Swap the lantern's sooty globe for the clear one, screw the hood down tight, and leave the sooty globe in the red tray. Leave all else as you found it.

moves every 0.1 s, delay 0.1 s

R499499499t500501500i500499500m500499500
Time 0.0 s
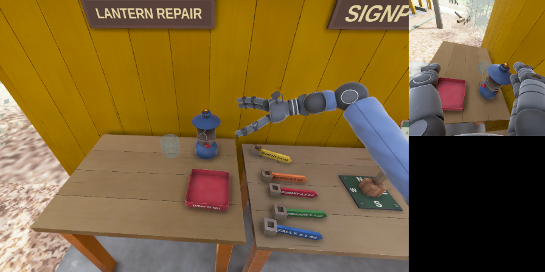C539 R538602408409534522516482597152t500408677i515590678m485590678e659620302

R497498500499501498500t500509500i500491500m500491500
R495497503498502495500t500512500i500488500m500488500
R493496506496503492500t500511499i500489499m500489499
R492497508494504489500t500509499i500490499m500490499e499474522
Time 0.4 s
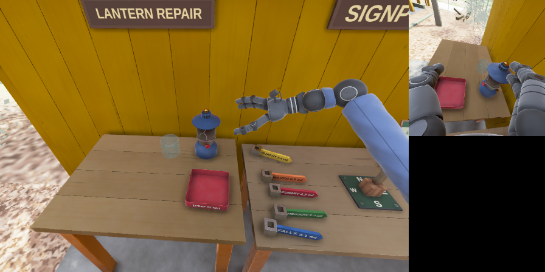C539 R537601409411539522517484597139t500418677i515580679m485580679e658619303

R491497509494505487500t500507500i500489500m500489500e501463525
R490496510493506486500t500506500i500488500m500488500e501455527
R490496511493507485500t500506500i500488500m500488500e498450530
R490498512493507484500t500507500i500488500m500488500e493449532
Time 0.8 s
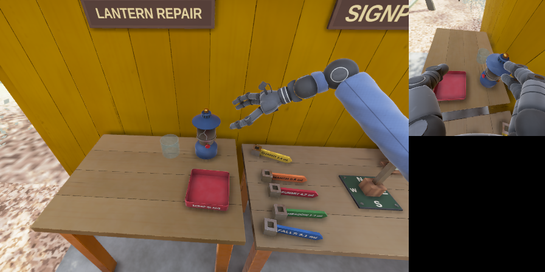C539 R533601413421557524522490597117t500427677i515567678m485567678e658605314

R489499513492506484500t500508500i500488500m500488500e488449533
R488499514492506485500t500508500i500488500m500488500e483447534
R488500516493506485500t500509500i500488500m500488500e478449534
R487500518493506484500t500509500i500488500m500488500e472447535
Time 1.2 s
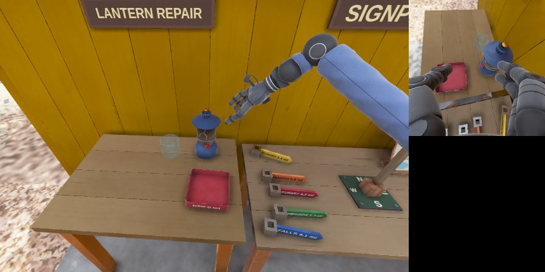C539 R529602419438575522529496596094t500436677i515552678m485552678e653583328

R484500520492506485500t500509500i500488500m500488500e465444537
R482498523492506485500t500509500i500488500m500488500e459441536
R481498526492507485500t500510500i500488500m500488500
R479497528492507485500t500512500i500489500m500489500e445437532
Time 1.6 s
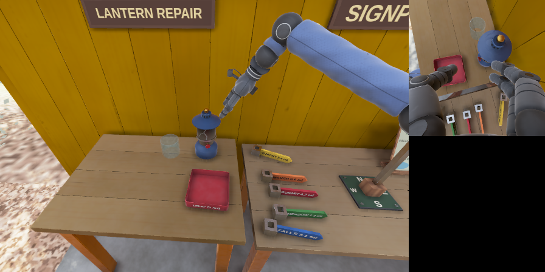C539 R523604429457589517537500593069t500447677i515538678m485538678e639560343

R477498529492507486500t500512500i500495500m500495500e438433529
R478495531493507486500t500512500i500495500m500495500e429433526
R478498528493507486500t500512500e423444522
R480500525495507487500t500502500e425457517
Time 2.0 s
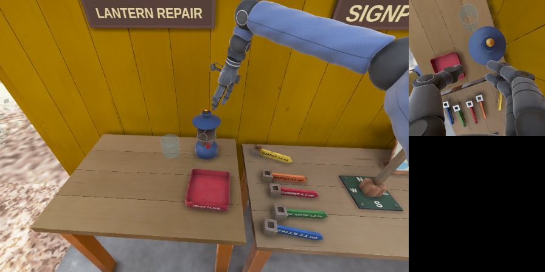C539 R515604442477597508546503589046t500462677i515530678m485530678e613533355

R481502523496506489500t500501500i500499500m500499500e424467514
R482508521496505490500t500503500i500499500m500499500e424476510
R483513519496505490500t500514497i500491498m500491498e422485507
R486515514498504492500t500505500i500501500m500501500e435494506
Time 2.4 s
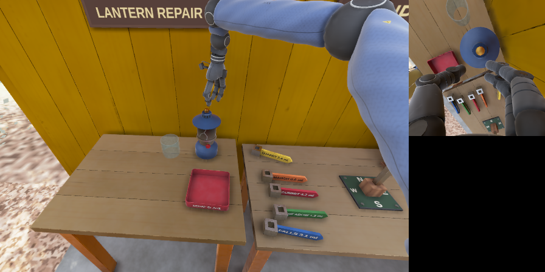C539 R509606452493600502554502584039t500466677i515528678m485528678e582517360

R489516509499503495500i500502500m500502500e455501503
R495512504t500497501e474504503
R498505500500500499500
hold
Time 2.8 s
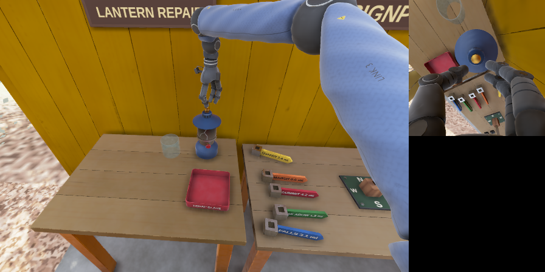C539 R507612456500600499557501582035t500470677i515528678m485528678e564514361

hold
hold
hold
hold
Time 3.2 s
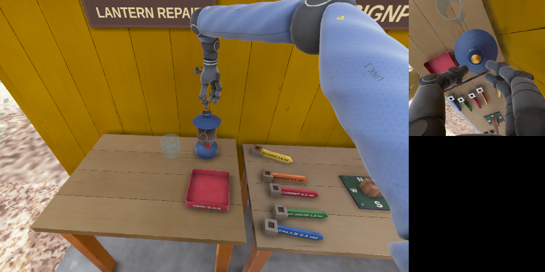C539 R506612456500600500557500582036t500470677i515528678m485528678e563514361

hold
hold
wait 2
R498498497
hold
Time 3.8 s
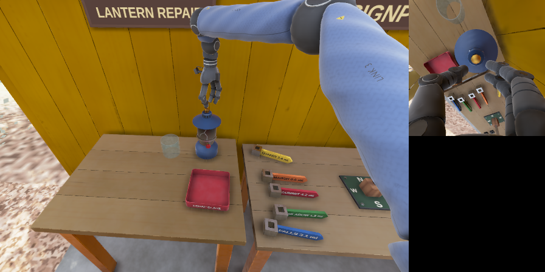C539 R506612455500600500557500582036t500470677i515528678m485528678e563514361

hold
hold
R495504500500498499500e487503500
R491511501500496499500t500507498i500495499m500495499e482503500
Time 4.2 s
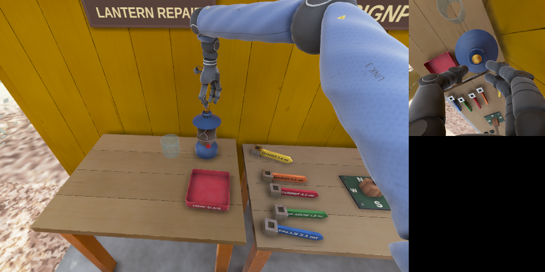C539 R506612455500600500557500582036t500470677i515528678m485528678e563514361

R489514501500495500500t500503500i500497500m500497500e483507502
R491515501501496500500t500508498i500494499m500494499
R495514500501497500500t500499501i500500501m500500501
R498512499
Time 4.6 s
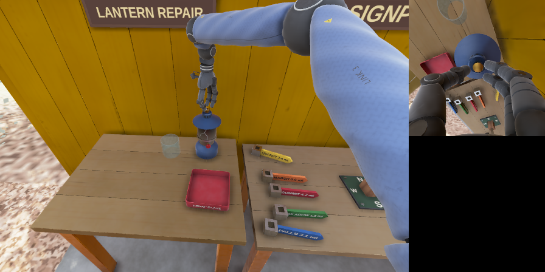C539 R502618456500600500551500586026t500476675i515524677m485524677e559515361

R499506498500500500500
hold
hold
hold
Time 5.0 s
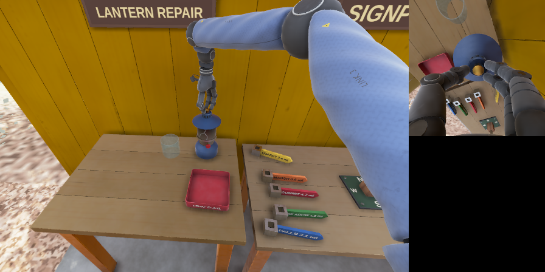C539 R502621456500600500551500586029t500473676i515525678m485525678e559517362

R500499499
R500500499
R499502499
R499502498
R499501498
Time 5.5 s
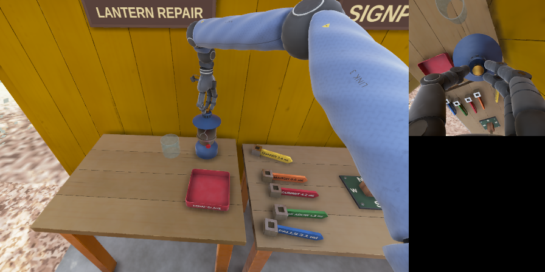C539 R502622456500600500551500586030t500473676i515525678m485525678e559517362

R499501499
R499502499
R499498498
R499498498
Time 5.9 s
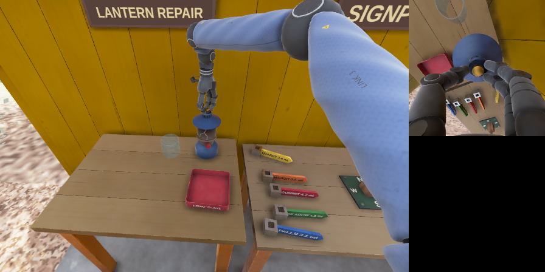C539 R502622456500600500551500586029t500473676i515525678m485525678e559518362

hold
hold
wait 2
R499498499t500503500i500496500m500496500
R499497499t500505500i500495500m500495500
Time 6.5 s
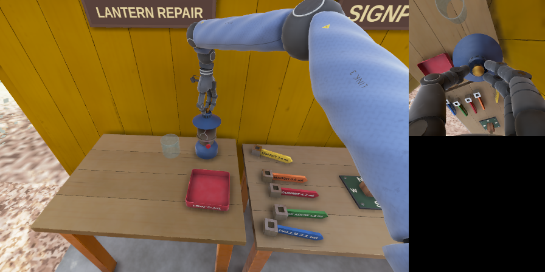C539 R502622456500600500551500586030t500473676i515525678m485525678e559517362

Ri500495500m500495500
R499497498t500505500i500495500m500495500
R499498498t500505500i500495500m500495500
Rt500505500i500494500m500494500
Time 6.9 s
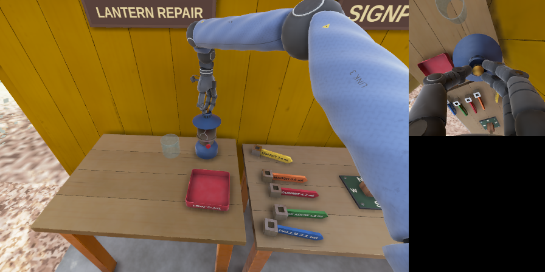C539 R502622456500600500551500586020t500478677i515520678m485520678e559517362

Rt500505498i500495498m500495498
Rt500515493i500488495m500487495
Rt500525487i500480491m500480491
Rt500527486i500479490m500478490
Rt500527487i500478491m500477490
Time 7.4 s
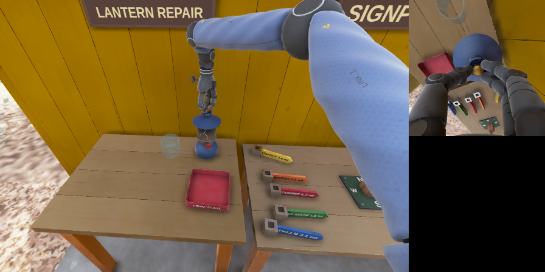C539 R502622456500600500551500586014t500482676i515517678m485518678e559517362

Ri500479491
hold
R499497499
hold
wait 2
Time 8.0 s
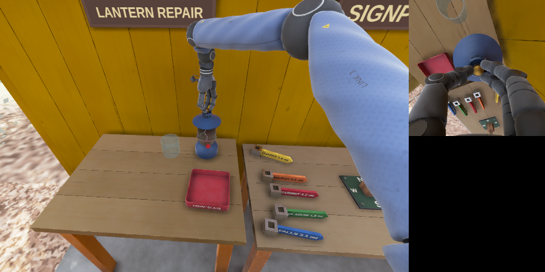C539 R502622456500600500550500586013t500482676i515517678m485518678e559517362

R499499499
R499502498
R499504498500500500500
R499507498500499500500
R499508498
R499508498500498500500
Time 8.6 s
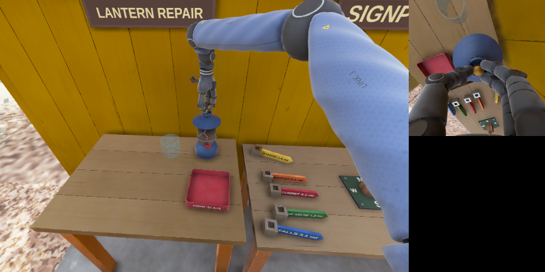C539 R502622457500600500549500587013t500482675i515517677m485517678e559518363

R499509498500496500500
R499509498499492500500
R499508498499488500500
R499508498499484500500
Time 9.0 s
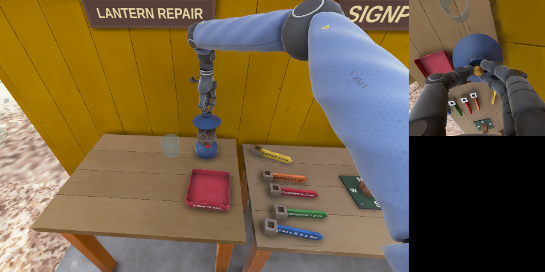C539 R502622457500600501542500591012t500482675i515517677m485517677e559518363

R500509498500482500500
R500508498500481500500
R500508498499484500500
hold
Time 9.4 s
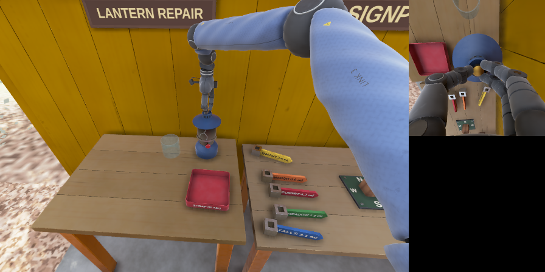C539 R503622457500600501518499598012t500482675i515516677m485517677e559516362

hold
hold
R499501499500494499500t500524489i500481493m500481493
R499502499500488499500t500522490i500483493m500483493
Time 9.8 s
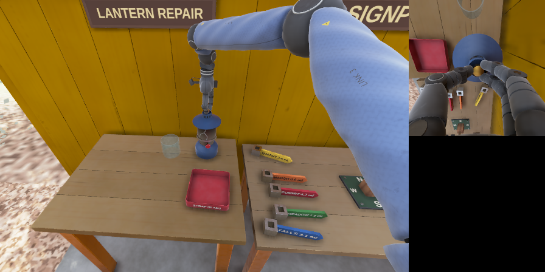C539 R503622457500600501514500599012t500482675i515516677m485516677e559516362

R499502498500483500500t500521491i500484494m500483494
R499501498499478500500t500520491m500484494
R499501498499466500500t500519492i500485494
R499501498500454500500m500484494e489487496
